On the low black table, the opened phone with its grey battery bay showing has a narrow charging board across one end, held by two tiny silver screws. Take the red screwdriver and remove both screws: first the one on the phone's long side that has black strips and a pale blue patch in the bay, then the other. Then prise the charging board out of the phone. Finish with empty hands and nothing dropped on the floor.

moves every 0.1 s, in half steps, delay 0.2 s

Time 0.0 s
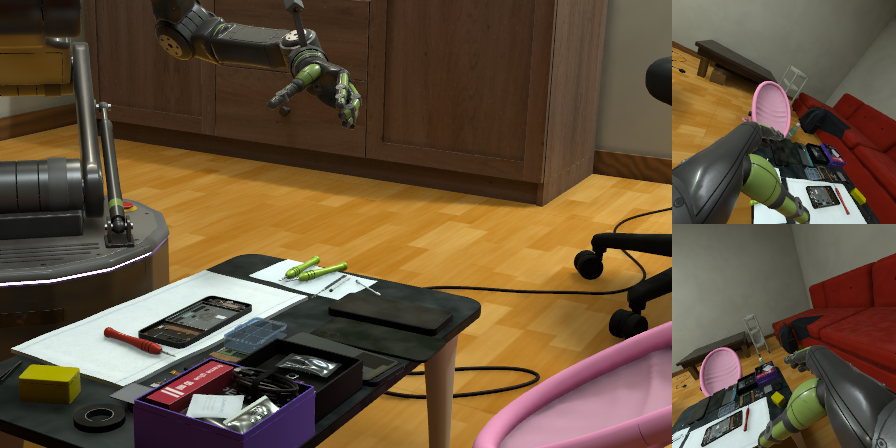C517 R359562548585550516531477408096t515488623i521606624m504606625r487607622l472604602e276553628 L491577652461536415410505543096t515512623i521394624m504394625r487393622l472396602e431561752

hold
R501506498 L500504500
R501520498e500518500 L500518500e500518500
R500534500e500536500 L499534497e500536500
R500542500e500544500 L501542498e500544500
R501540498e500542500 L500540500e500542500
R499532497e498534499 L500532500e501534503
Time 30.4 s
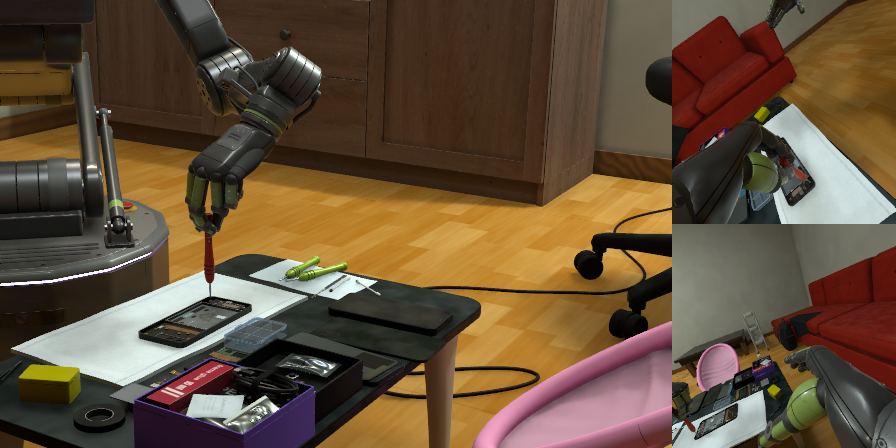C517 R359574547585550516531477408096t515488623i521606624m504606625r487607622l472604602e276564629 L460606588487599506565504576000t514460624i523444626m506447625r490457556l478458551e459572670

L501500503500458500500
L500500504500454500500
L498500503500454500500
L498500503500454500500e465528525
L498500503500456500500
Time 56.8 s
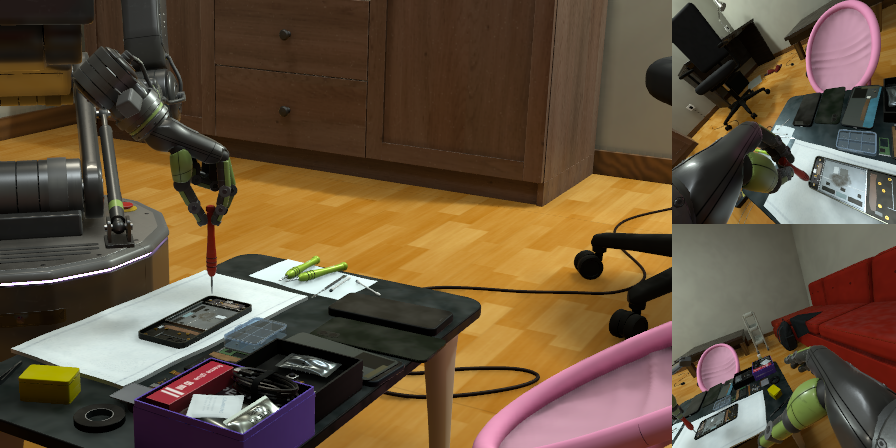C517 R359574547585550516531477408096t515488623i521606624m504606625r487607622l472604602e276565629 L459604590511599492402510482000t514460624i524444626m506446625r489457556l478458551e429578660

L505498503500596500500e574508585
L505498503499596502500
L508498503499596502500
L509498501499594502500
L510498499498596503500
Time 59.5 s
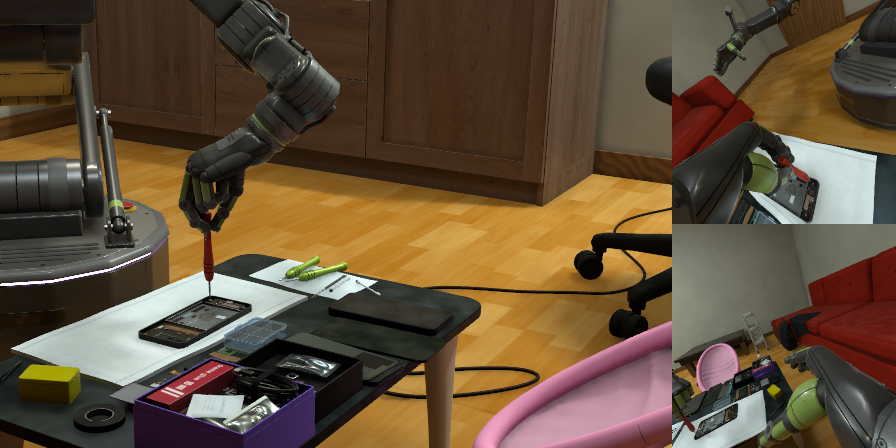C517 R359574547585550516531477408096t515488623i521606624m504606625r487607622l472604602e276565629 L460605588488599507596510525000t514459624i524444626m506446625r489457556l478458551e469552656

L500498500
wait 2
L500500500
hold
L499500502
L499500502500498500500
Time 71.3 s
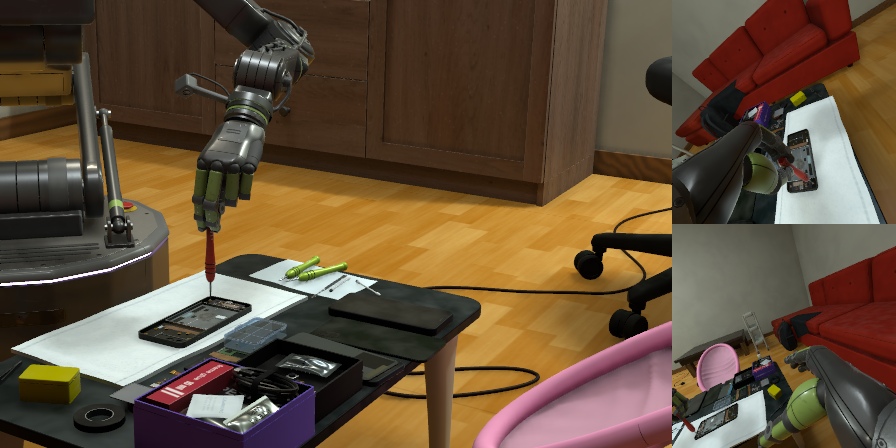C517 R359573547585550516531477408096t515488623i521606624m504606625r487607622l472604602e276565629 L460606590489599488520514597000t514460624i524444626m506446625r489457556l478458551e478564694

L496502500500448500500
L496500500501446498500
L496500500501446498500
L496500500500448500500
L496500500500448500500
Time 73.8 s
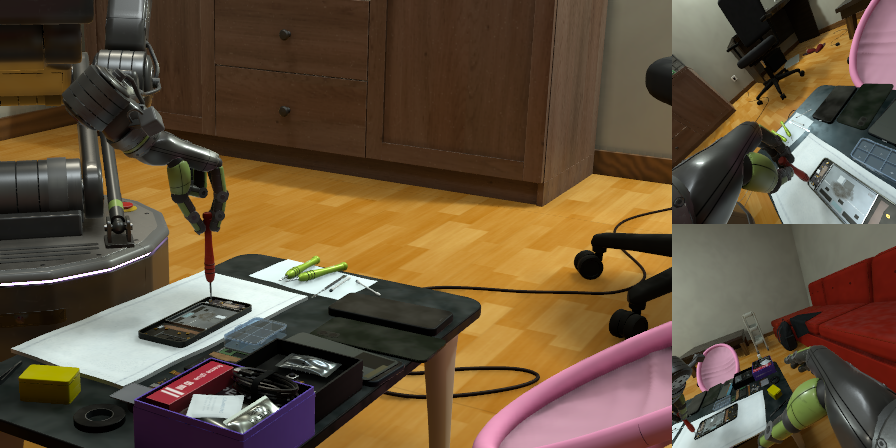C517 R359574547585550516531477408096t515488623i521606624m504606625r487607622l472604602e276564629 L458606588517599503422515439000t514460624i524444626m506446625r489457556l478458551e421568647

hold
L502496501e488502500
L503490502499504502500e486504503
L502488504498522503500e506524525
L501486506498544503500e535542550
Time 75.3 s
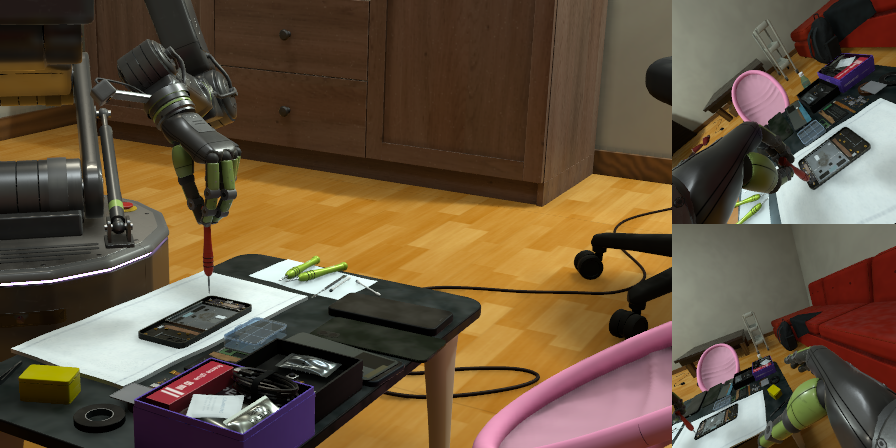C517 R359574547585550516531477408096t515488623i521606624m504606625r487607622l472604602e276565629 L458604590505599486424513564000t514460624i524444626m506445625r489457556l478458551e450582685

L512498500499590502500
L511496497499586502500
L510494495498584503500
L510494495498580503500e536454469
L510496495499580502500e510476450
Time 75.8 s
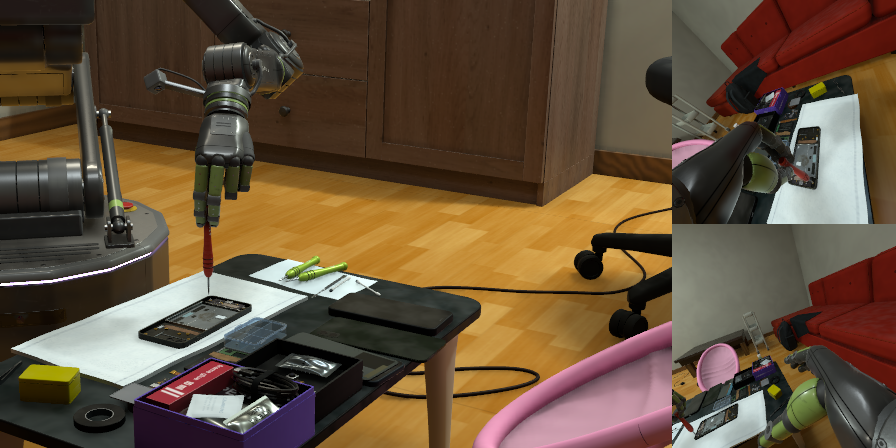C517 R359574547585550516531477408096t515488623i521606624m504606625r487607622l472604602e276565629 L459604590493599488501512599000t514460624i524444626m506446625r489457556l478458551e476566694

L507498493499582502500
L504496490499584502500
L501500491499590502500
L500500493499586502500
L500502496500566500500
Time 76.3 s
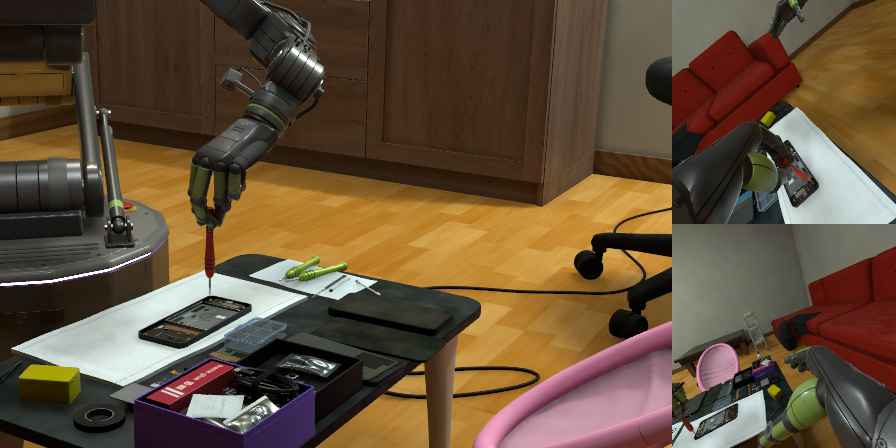C517 R359574547585550516531477408096t515488623i521606624m504606625r487607622l472604602e276565629 L460604589486599497570512570000t514460624i524444626m506446625r489457556l478458551e479558679

L500502496500542500500
L501500498500520500500
hold
hold
hold
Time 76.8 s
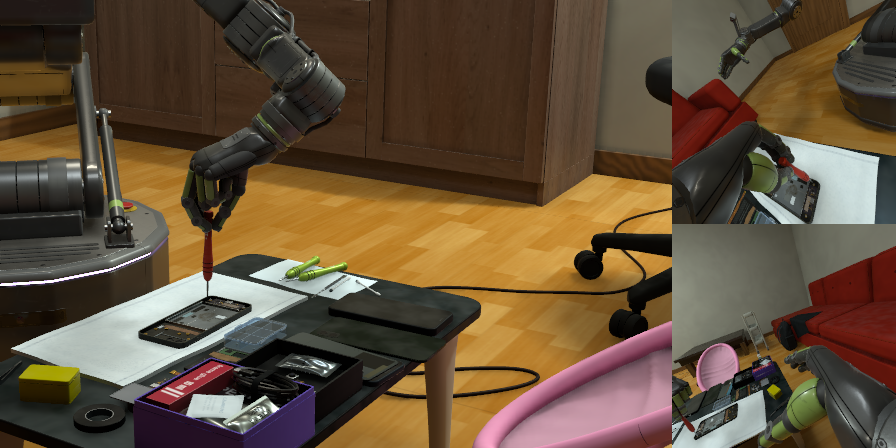C517 R359574547585550516531477408096t515488623i521606624m504606625r487607622l472604602e276565629 L460605588485599504596514525000t514460624i524444626m506446625r489457556l478458551e471552659

L502498501
L504498500
hold
hold
hold
L500500500
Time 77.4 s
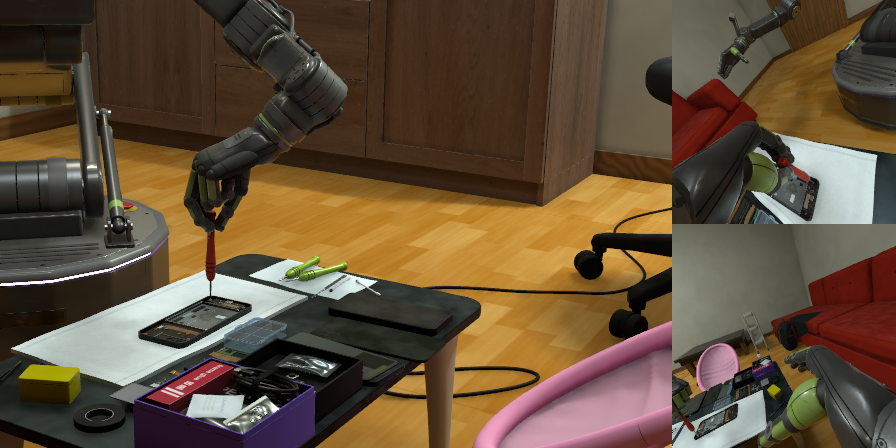C517 R359574547585550516531477408096t515488623i521606624m504606625r487607622l472604602e276565629 L461605588485599505596513525000t514460624i524444626m506446625r489457556l478458551e471552658

hold
L500500500
L499500502499498497500
L498500503499488497500
L497500505498476496500
L497500508498462496500
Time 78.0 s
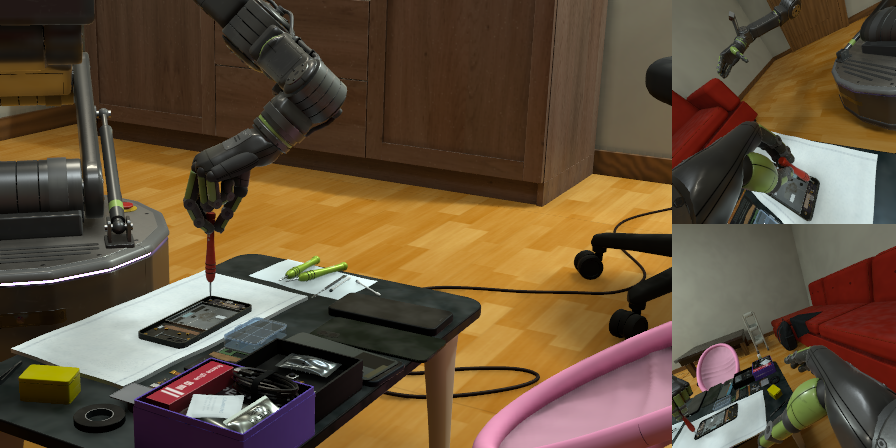C517 R359574547585550516531477408096t515488623i521606624m504606625r487607622l472604602e276565629 L461606588486599504596513525000t514460624i524444626m506446625r489457556l478458551e471552658

L498500506500452500500
L500500504499448502500
L500500504500448500500
L498500506500448500500
L497500505500448500500
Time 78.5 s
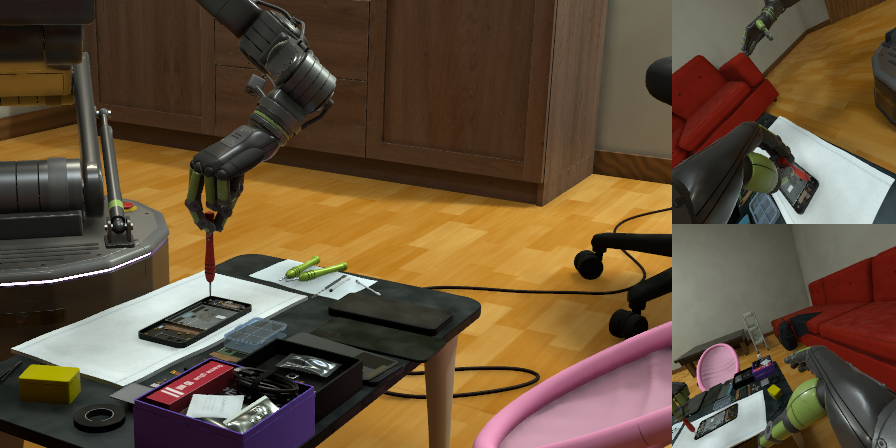C517 R359574547585550516531477408096t515488623i521606624m504606625r487607622l472604602e276565629 L461606589487599499581511558000t514460624i524444626m506446625r489457556l478458551e477558674

L498500503500448500500
L498500503500448500500
L498500503500448500500
L498500503500448500500
L496500502500448500500
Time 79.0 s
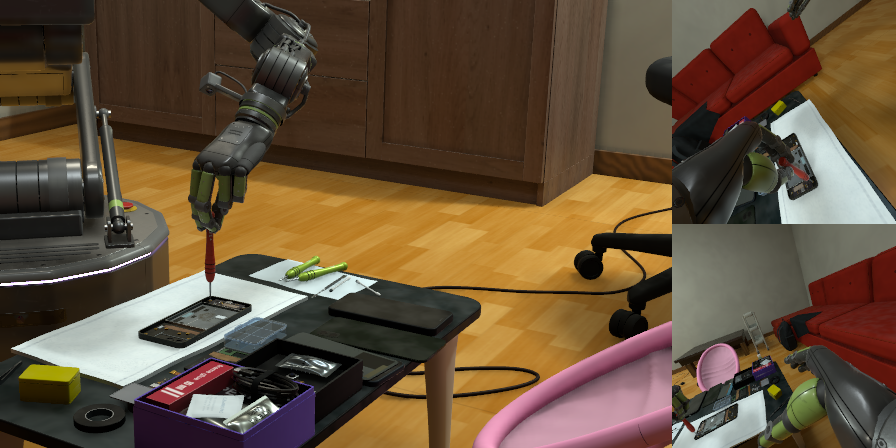C517 R359574547585550516531477408096t515488623i521606624m504606625r487607622l472604602e276565629 L460606590489599494548511587000t514460624i524444626m506446625r489457556l478458551e480560688

L496500502500448500500t500491497i499506498
L496500502500448500500
L497500501500448500500
L496500500501446498500
L496500500501446498500
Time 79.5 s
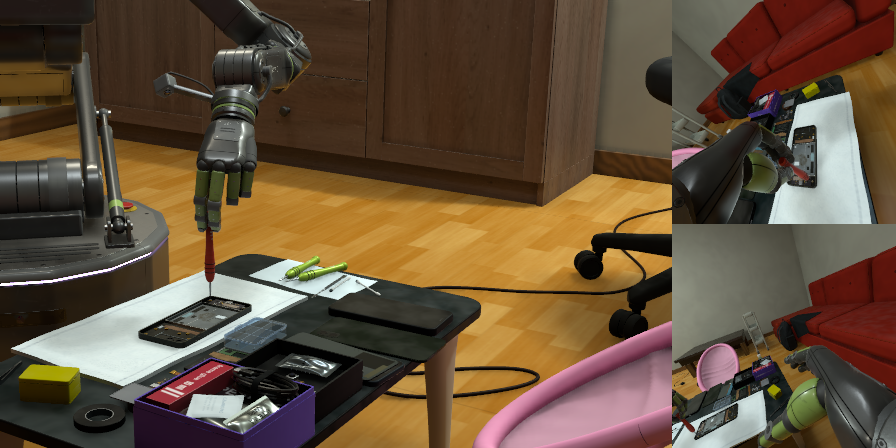C517 R359573547585550516531477408096t515488623i521606624m504606625r487607622l472604602e276565629 L460606590493599488496511599000t513460624i524444626m506445625r489457556l478458551e476566695

L497500498500448500500
L498500499500448500500
L496500500501448498500
L494500498501448498500
L495500497501448498500
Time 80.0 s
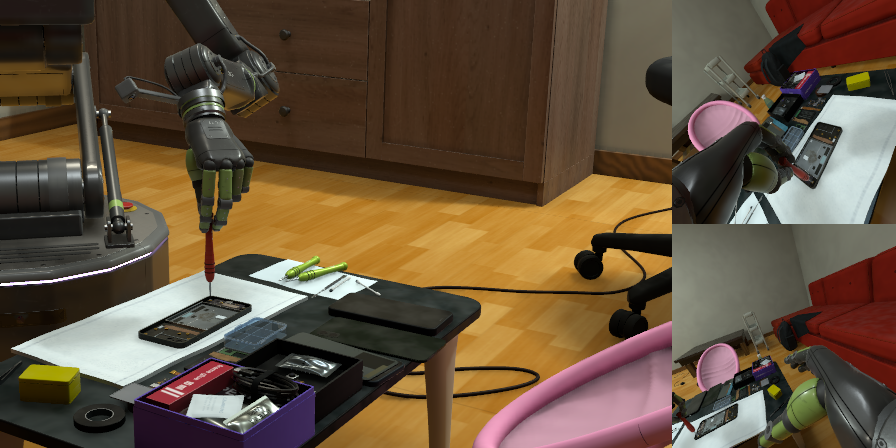C517 R359574547585550516531477408096t515488623i521606624m504606625r487607622l472604602e276565629 L459606590499599486448512585000t513460624i524444626m506445625r489457556l478458551e462577691

L497500498501448498500
L497500498503448499500e453508454
L498500496502450501500t503489496i498506498m500505498
L498500496500450500500
L498500496501448498500
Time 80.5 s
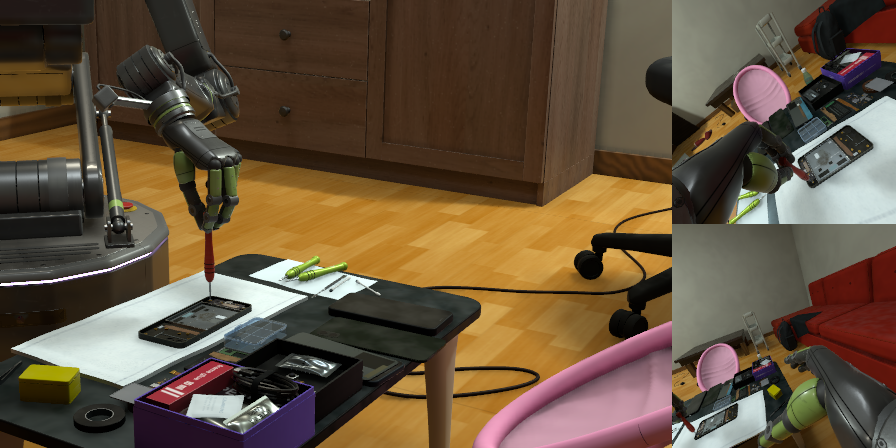C517 R359574547585550516531477408096t515488623i521606624m504606625r487607622l472604602e276565629 L458606590506599488414512550000t513460624i524444626m506445625r489457556l478458551e447582681

L498500496503448499500
L499500497502448501500
L499500497500448500500
L499500497500448500500
L501500498500448500500
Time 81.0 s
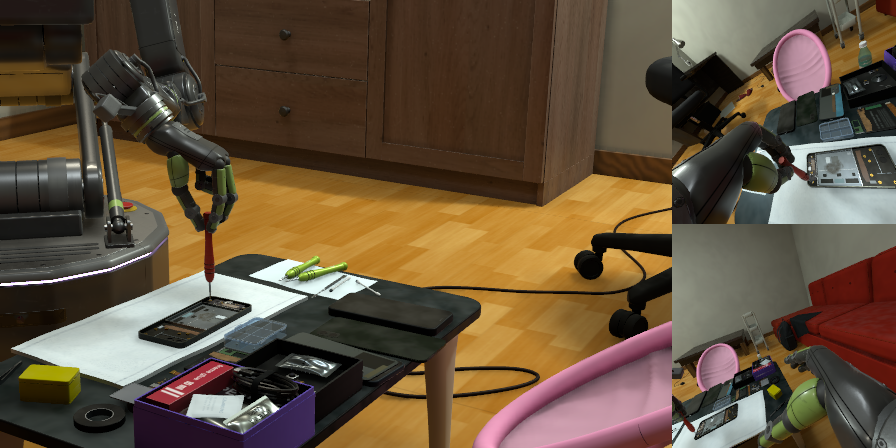C517 R359574547585550516531477408096t515488623i521606624m504606625r487607622l472604602e276565629 L458606589511599492401511508000t514459624i524444626m507446625r489457556l478458551e435581667

L501500498500450500500
L501500498500450500500t501490497
L502500497500450500500e459462448
L501500498500460500500e458466457
L500500500500474500500
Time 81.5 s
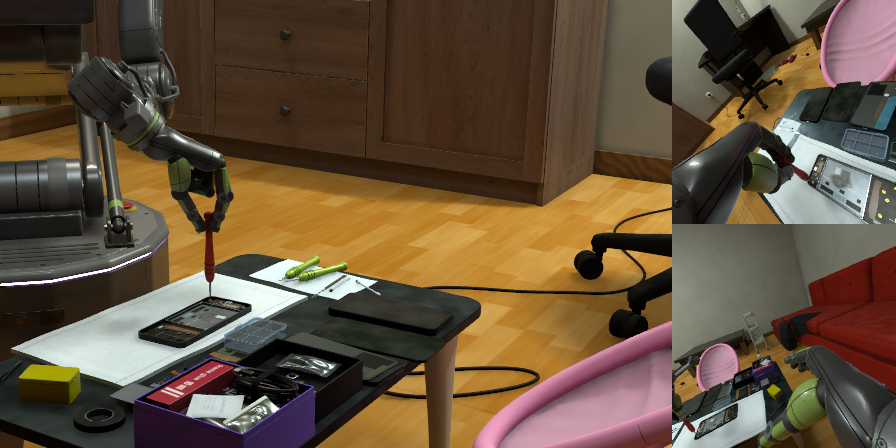C517 R359574547585550516531477408096t515488623i521606624m504606625r487607622l472604602e276565629 L458606589513599499411511455000t514459624i524444626m507446625r489457556l478458551e426574653

L502500501500488500500e490488486
hold
L500500500500500500500
hold
hold
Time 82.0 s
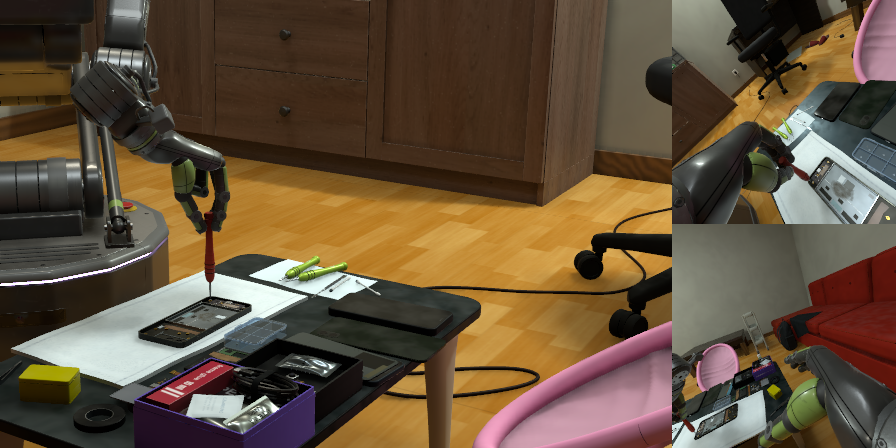C517 R359574547585550516531477408096t515488623i521606624m504606625r487607622l472604602e276565629 L458606589513599502423511437000t514459624i524444626m507446625r489457556l478458551e420568647

L502494501
L501490503500504500500
L501486503498522499500
L500486504498544499500t500490496e522540547
L500490507498568499500e552552571
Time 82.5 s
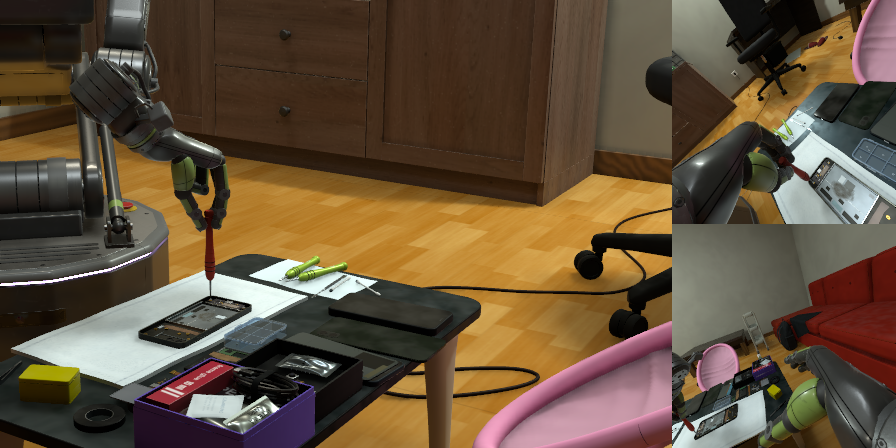C517 R359574547585550516531477408096t515488623i521606624m504606625r487607622l472604602e276565629 L458605589513599502421512440000t514459624i524444626m507446625r489457556l478458551e420568647

L500496507500584500500e572552585
L501498506501592503500
L501498506501594503500e571530590
L501498506499594502500
L504498505499594502500e569510586
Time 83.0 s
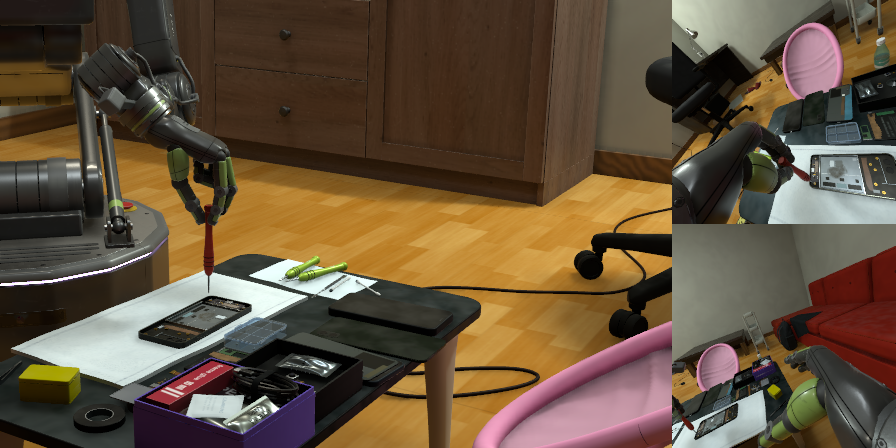C517 R359574547585550516531477408096t515488623i521606624m504606625r487607622l472604602e276565629 L458603589511599492401511507000t514459624i524444626m507446625r489457556l478458551e433581666

L508498505497594501500
L510498504497592501500
L511498502499594502500
L512496500499594502500
L513496499499592502500
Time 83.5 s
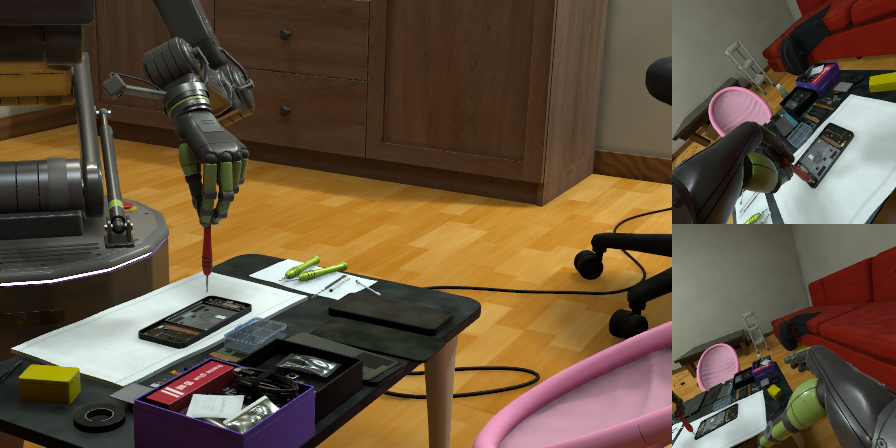C517 R359574547585550516531477408096t515488623i521606624m504606625r487607622l472604602e276565629 L458604590501599487444511582000t514459624i524444626m507446625r489457556l478458551e454581688

L509496496498588503500
L512494496498586503500
L510494495499584502500
L510496492499584502500
L507496493498588503500
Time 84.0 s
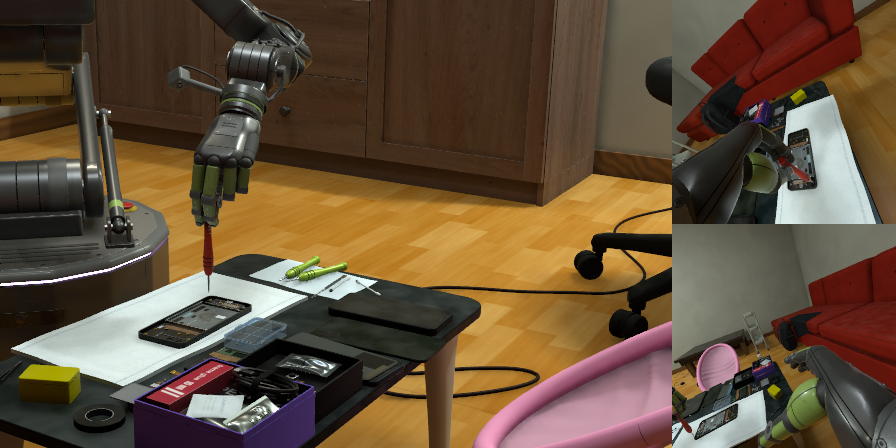C517 R359573547585550516531477408096t515488623i521606624m504606625r487607622l472604602e276565629 L460604591491599492526510596000t514459624i524444626m507446625r489457556l478458551e477564693

L505498492498590503500
L501500491499592502500
L500500493500580500500
L500500493500560500500
L500500496500534500500
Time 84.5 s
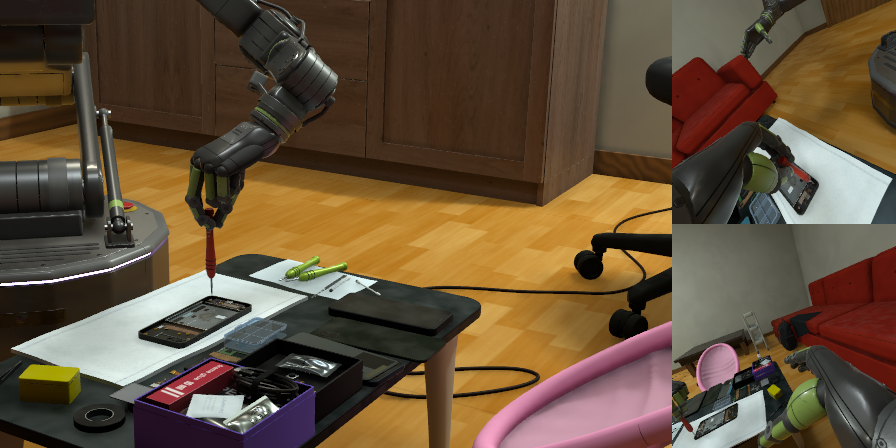C517 R359574547585550516531477408096t515488623i521606624m504606625r487607622l472604602e276565629 L460604589486599501588512545000t514459624i524444626m507446625r489457556l478458551e476557671

L501498498500514500500
hold
hold
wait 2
L499500502497500501500t499491497
L499502502495500504500
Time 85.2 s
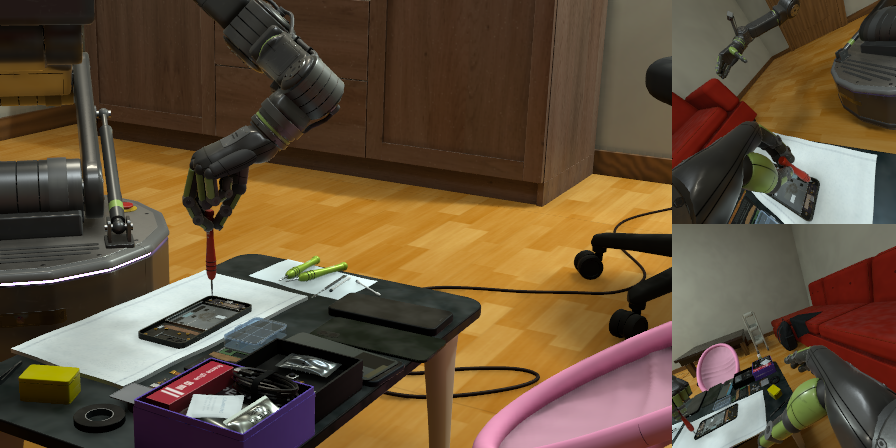C517 R359574547585550516531477408096t515488623i521606624m504606625r487607622l472604602e276565629 L461605588486599504596512525000t514459624i524444626m507446625r489457556l478458551e471552659

L502500501
hold
Lt501494498i499505498m500502499
hold
L499498502
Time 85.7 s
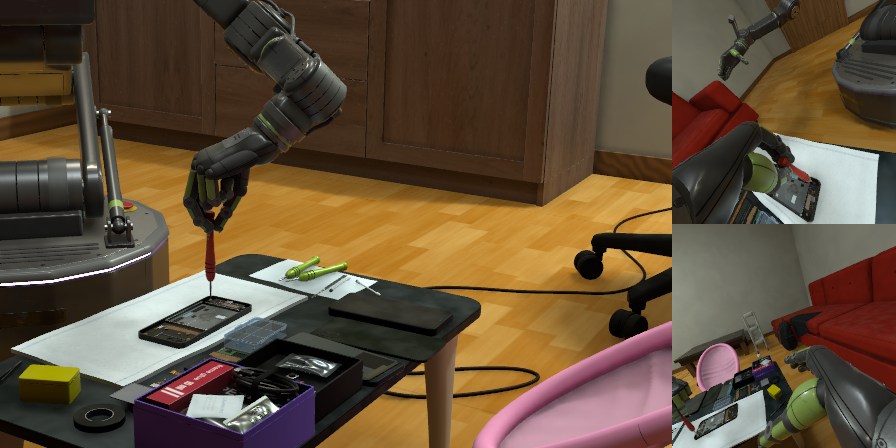C517 R359574547585550516531477408096t515488623i521606624m504606625r487607622l472604602e276565629 L461605588485599502596514524000t512459624i524444626m507446625r489457556l478458551e471553659

L499500502
L499502502
hold
L499498502500498500500
L499498502500488500500
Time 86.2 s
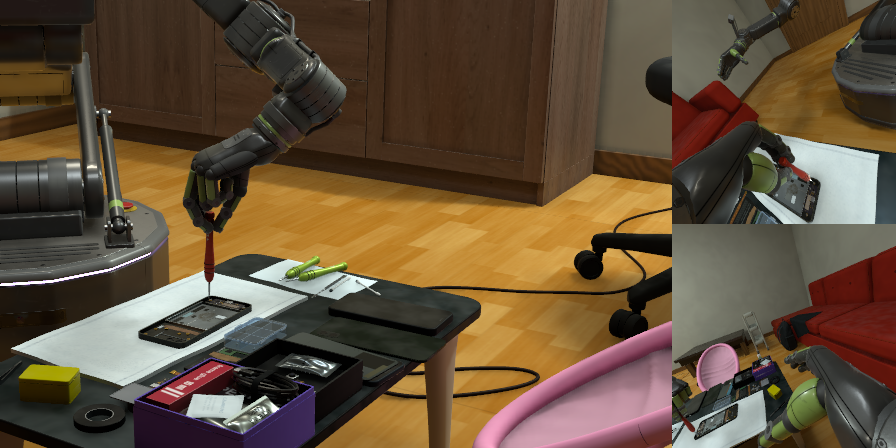C517 R359574547585550516531477408096t515488623i521606624m504606625r487607622l472604602e276565629 L461606588485599502596514524000t512460624i524444626m507446625r489457556l478458551e471553659

L501498503500474500500
L501498506498462499500
L498498506498452499500
L500498504500448500500
L500498504500448500500t502493497m499503498
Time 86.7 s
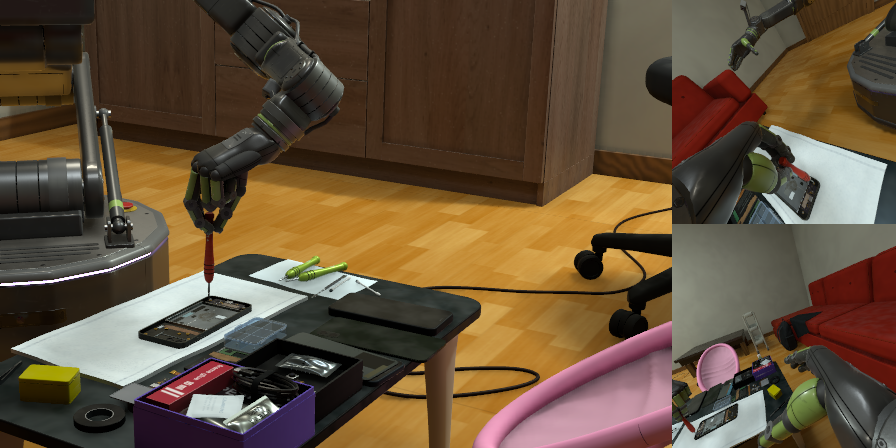C517 R359574547585550516531477408096t515488623i521606624m504606625r487607622l472604602e276565629 L461606589485599500590514541000t512460624i524444625m507446625r489457556l478458551e474556667

L500498504500448500500
L500500504500448500500t502492498
L498498503500448500500t502491498i498506498m500503499
L497498505500450500500
L497500505500448500500t503490497i498507498
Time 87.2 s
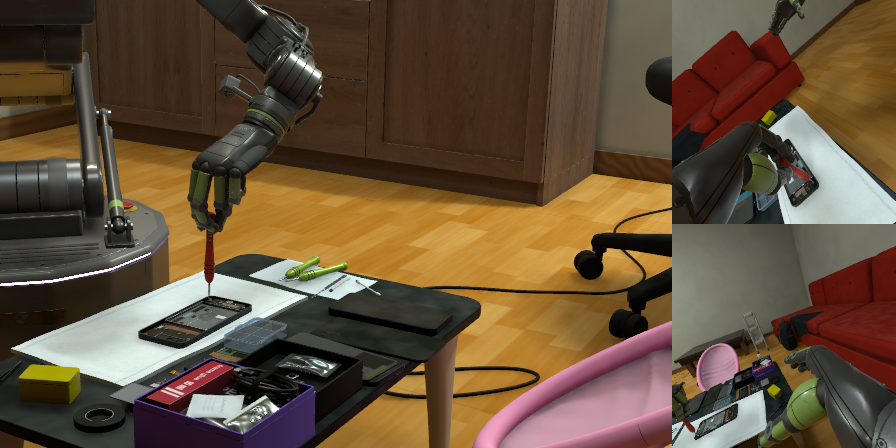C517 R359574547585550516531477408096t515488623i521606624m504606625r487607622l472604602e276565629 L461606590487599493559513579000t512460623i524444625m506446624r489457556l478458551e478561684

L496500502499448502500m500504498
L496498502499448502500
L496498502500448500500
L496500502501448498500
L497500501501448498500
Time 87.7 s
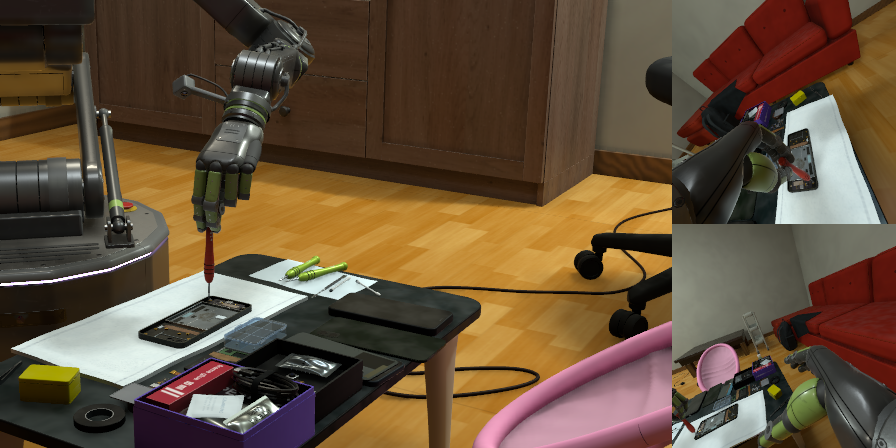C517 R359573547585550516531477408096t515488623i521606624m504606625r487607622l472604602e276565629 L460606590491599487515514598000t513459624i524444626m506446625r489457556l478458551e478564694

L497498498500446500500e442548494
L496498500500446500500
L497500501501448498500
L497500498501448498500
L497498498501448498500
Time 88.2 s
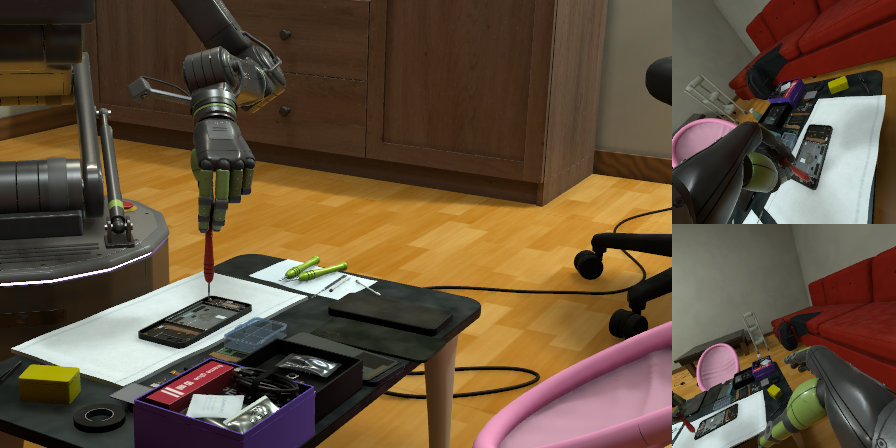C517 R359573547585550516531477408096t515488623i521606624m504606625r487607622l472604602e276564629 L459606590497599485471514595000t513459624i524444626m506446625r489457556l478458551e465576695

L497498498501448498500
L495500497501448498500
L495500497501448498500
L495500497500448500500
L497500498502448501500e465498450
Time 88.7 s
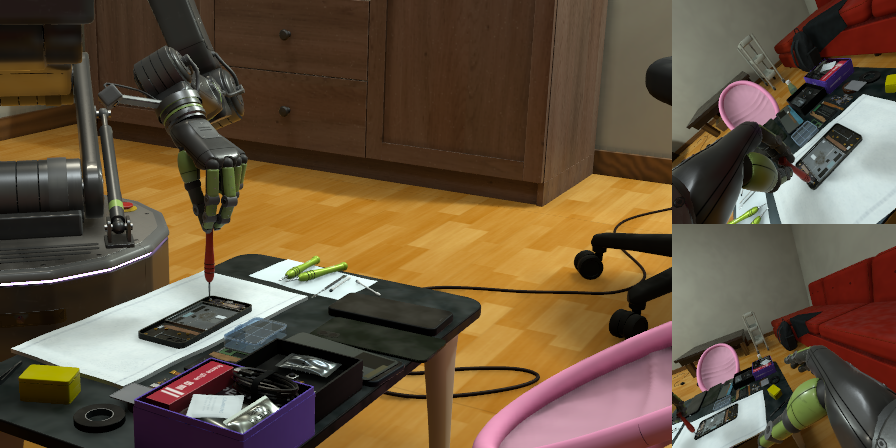C517 R359574547585550516531477408096t515488623i521606624m504606625r487607622l472604602e276564629 L459606590506599486426514566000t513459624i524444626m506446625r489457556l478458551e448583687

L497500498503448499500e482488446
L499498497501450498500
L499498497500448500500
L498500499502448501500
L499498497501450498500
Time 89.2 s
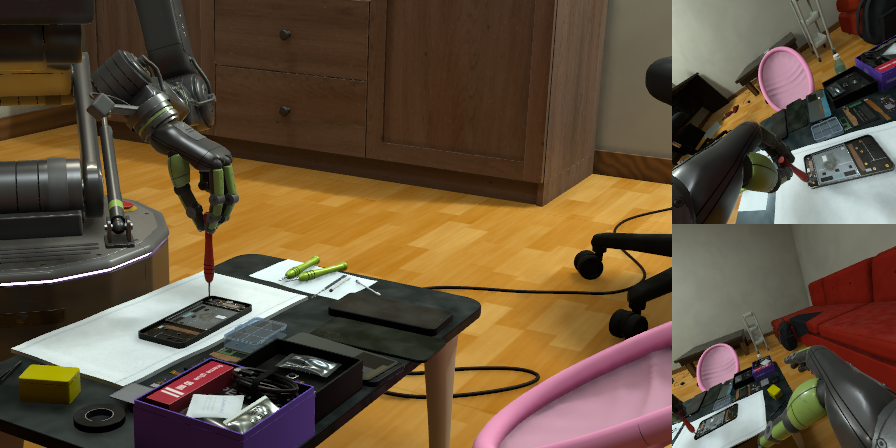C517 R359574547585550516531477408096t515488623i521606624m504606625r487607622l472604602e276564629 L458606590512599490404514523000t513459624i524444626m506446625r489457556l478458551e438583674

L499498497501448498500
L499500497500448500500
L501500498500450500500e486468447
L502498497500450500500i498508497e477464446
L502496497500450500500e458460447
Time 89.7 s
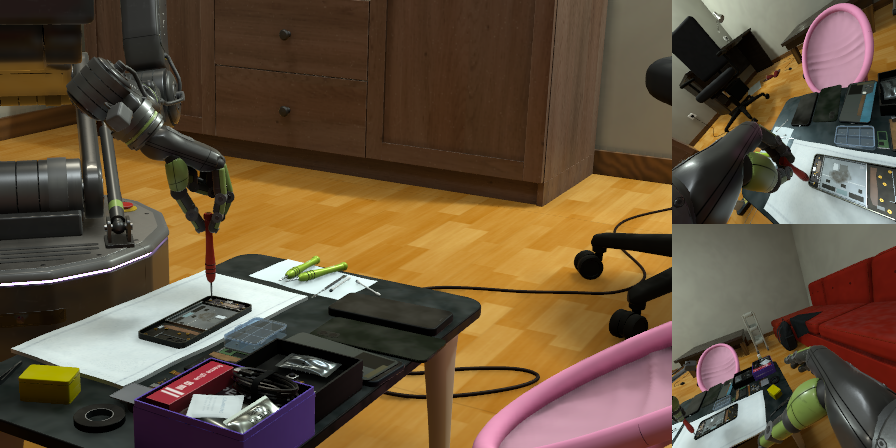C517 R359574547585550516531477408096t515488623i521606624m504606625r487607622l472604602e276564629 L458606589515599497405514473000t513459624i524444626m506446625r489457556l478458551e427577659

L498498499500460500500e459464456
L500500500500474500500
L502500501500488500500
hold
hold
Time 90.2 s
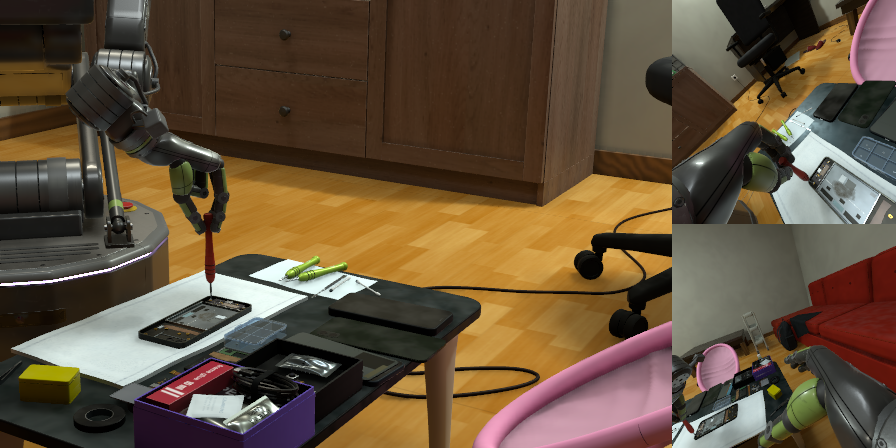C517 R359574547585550516531477408096t515488623i521606624m504606625r487607622l472604602e276564629 L458607589515599504422514438000t513459624i524444626m506446625r489457556l478458551e420568647

L500488500e486496496
L500482500499504502500e481500500
L501484503496520502500e500524523
L501492506494542501500e528548553
L501496506494568501500e561558576
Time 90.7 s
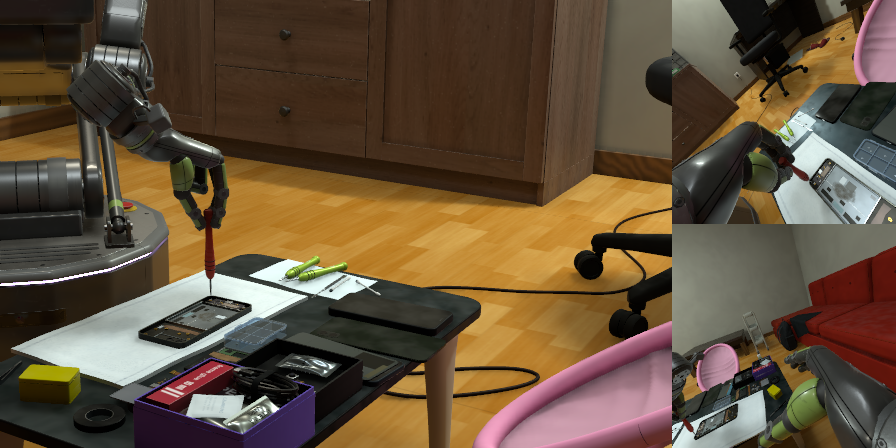C517 R359574547585550516531477408096t515488623i521606624m504606625r487607622l472604602e276564629 L458605588514599503423513438000t513459624i524444626m506446625r489457556l478458551e418567646

L498498506499586502500e571554590
L498498506500594500500
L501498506499594502500
L503498507499592502500
L506498506500594500500
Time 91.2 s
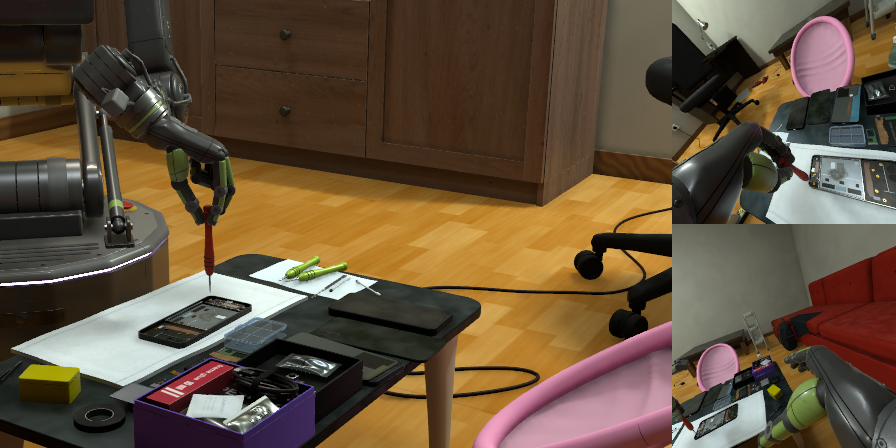C517 R359574547585550516531477408096t515488623i521606624m504606625r487607622l472604602e276565629 L458604589512599492401512498000t513459624i524444626m506446625r489457556l478458551e432581666

L507498504500594500500i498509497m500503499
L510498504499594502500
L510498504499594502500
L511498502499594502500
L512498500500590504500
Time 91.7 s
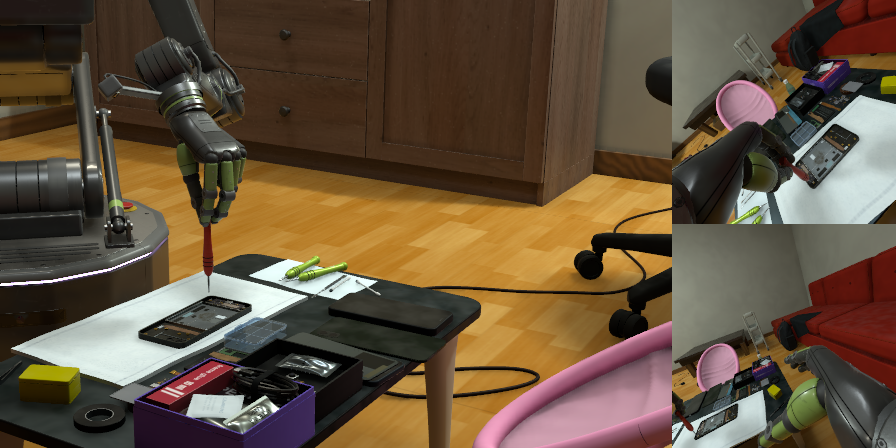C517 R359574547585550516531477408096t515488623i521606624m504606625r487607622l472604602e276565629 L459604590502599487437511577000t513459624i524444626m506446625r489457556l478458551e453582688

L511496497500588504500
L510494495498586503500
L513494494498586503500
L511496493499586502500e515470443
L507498493499590502500e493482420
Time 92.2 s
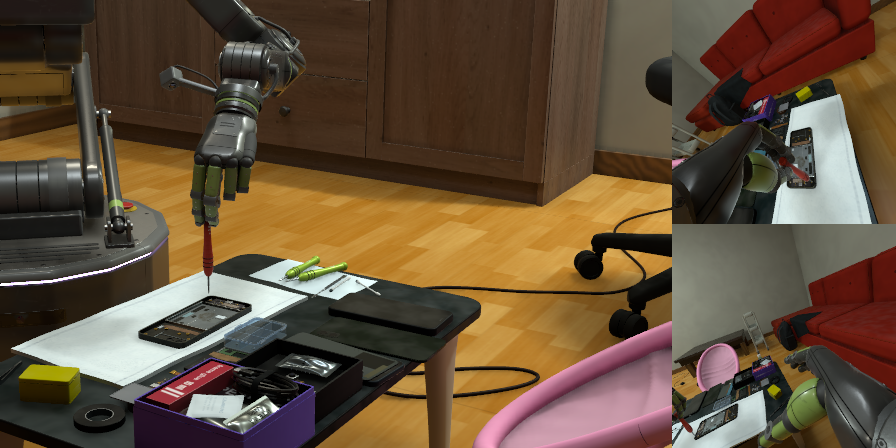C517 R359574547585550516531477408096t515488623i521606624m504606625r487607622l472604602e276565629 L459604591491599491518510598000t513459624i525444626m506446625r489457556l478458551e476566692

L503500492499594502500
L503500492499592502500
L502500494499578502500
L502500494500558500500
L500500496500534500500
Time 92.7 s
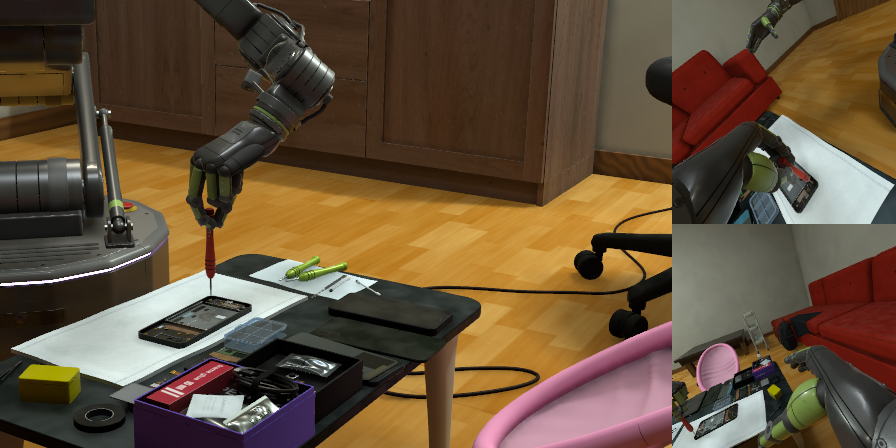C517 R359574547585550516531477408096t515488623i521606624m504606625r487607622l472604602e276565628 L461604589486599500581511558000t513459624i525444626m506446625r489457556l478458551e475558670

hold
hold
hold
L502500501t504490497
hold
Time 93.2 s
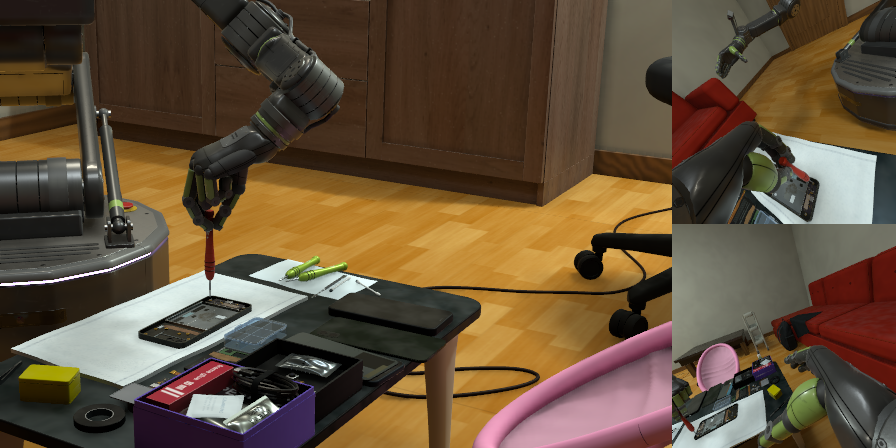C517 R359574547585550516531477408096t515488623i521606624m504606625r487607622l472604602e276565629 L461605588486599505596512525000t513459624i525444626m506446625r489457556l478458551e471553659

L500502500
L500504500
hold
hold
L499500502499488497500
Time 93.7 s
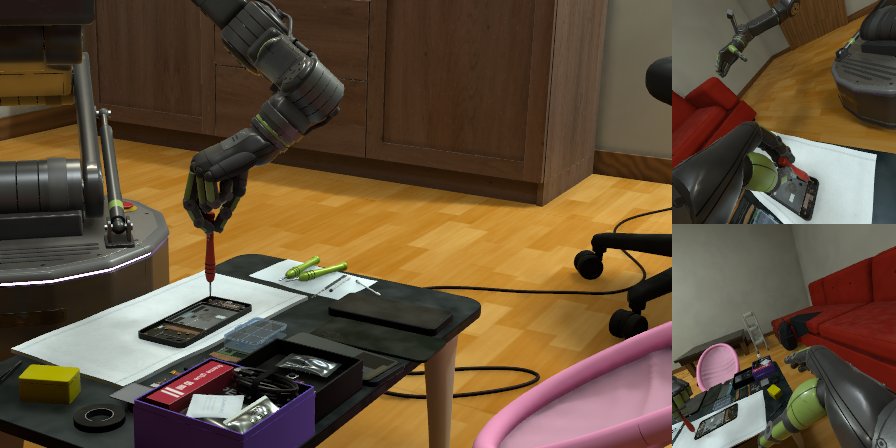C517 R359574547585550516531477408096t515488623i521606624m504606625r487607622l472604602e276565629 L461606588486599505596512525000t513459624i525444626m506446625r489457556l478458551e470553658

L498500503499474497500
L498500506501462498500
L498500506500452500500
L500500507500448500500
L501500506500448500500
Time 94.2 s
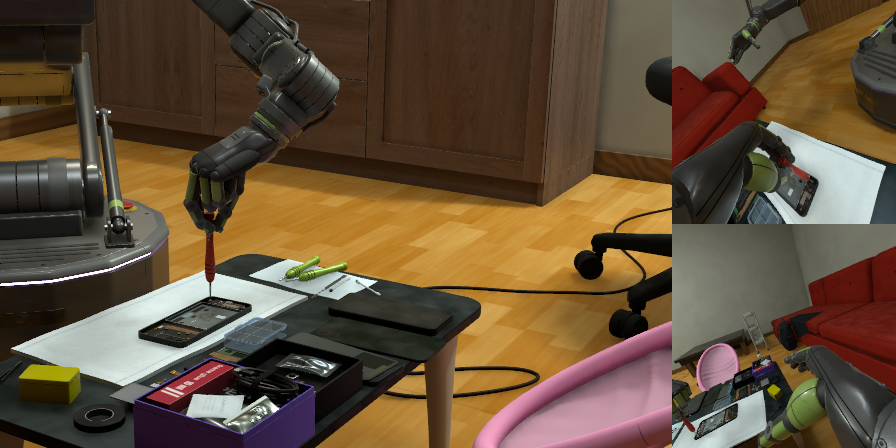C517 R359574547585550516531477408096t515488623i521606624m504606625r487607622l472604602e276565629 L461606589487599503589510545000t513459624i525444626m506446625r489457556l478458551e473556665

L500500504500448500500
L500502504500446500500
L498502506499446502500
L497500505497448501500
L498502503500448500500
